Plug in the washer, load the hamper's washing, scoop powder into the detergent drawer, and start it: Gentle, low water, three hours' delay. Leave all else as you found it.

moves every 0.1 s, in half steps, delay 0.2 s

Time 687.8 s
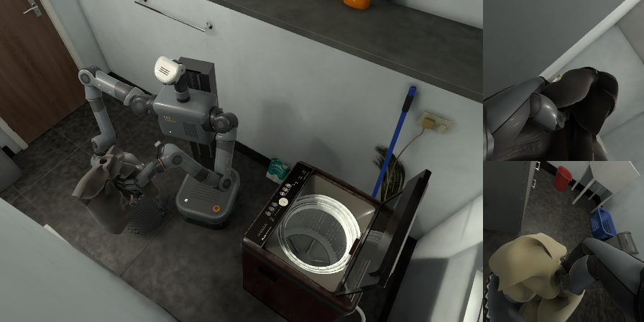C556 R293874499522596515411526463001t517532624i524549625m506549625r487547620e309747552 L379744405400500504504500600002t519456619i525436625m506438625r486441622e471824443

L500492500
hold
hold
hold
hold
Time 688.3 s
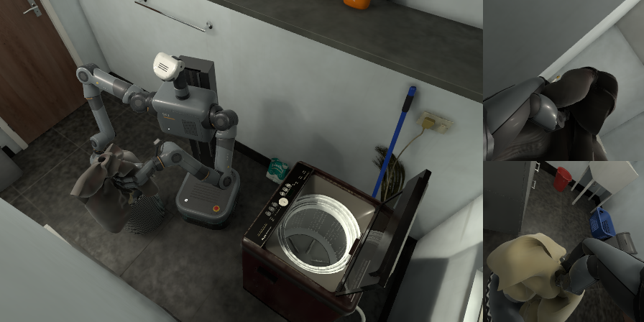C556 R293872498522596515411526463001t517532624i524549625m506549625r487547620e309745552 L379743405400500504504500600002t519456619i525436625m506438625r486441622e471822444

hold
hold
hold
hold
hold
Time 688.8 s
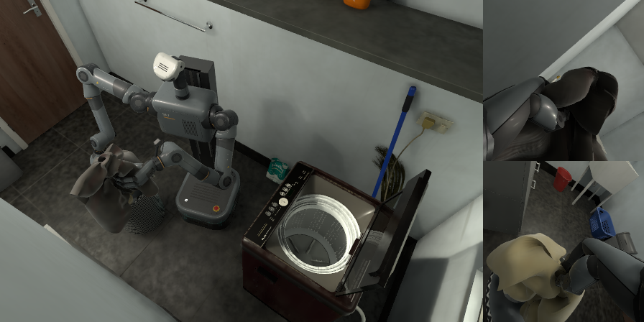C556 R293872498522596515411526463001t517532624i524549625m506549625r487547620e309745552 L379742405400500504504500600002t519456619i525436625m506438625r486441622e471822444

R500498500 L502498502
hold
hold
hold
hold
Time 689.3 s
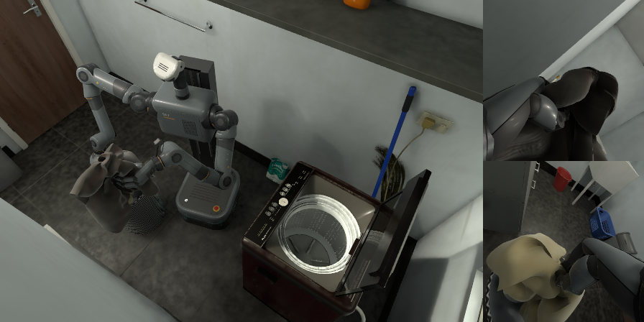C556 R293872498522596515411526463001t517532624i524549625m506549625r487547620e309745552 L379742405400500504504500600002t519456619i525436625m506438625r486441622e471822444

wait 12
R497478482502500504500
R493456462504502510500
R488432446509502516500
R484418438511502518500
R484408440511504518500
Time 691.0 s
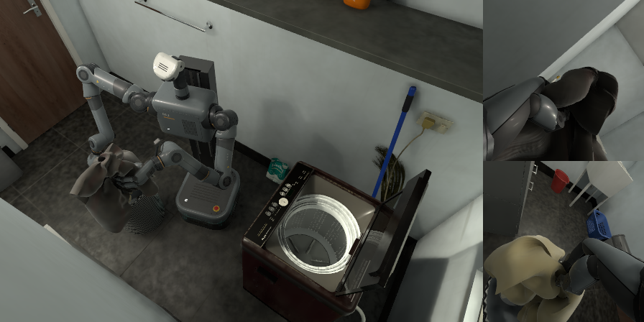C556 R291864492516597518409522464001t517532624i524549625m506549625r487547620e309744552 L379742405400500504504501600002t519456619i525436625m506438625r486441622e471822444

R486406446513502518500
R488402452511502516500
R492400454508502514500
R495398456508500514500
R497398458506498514500
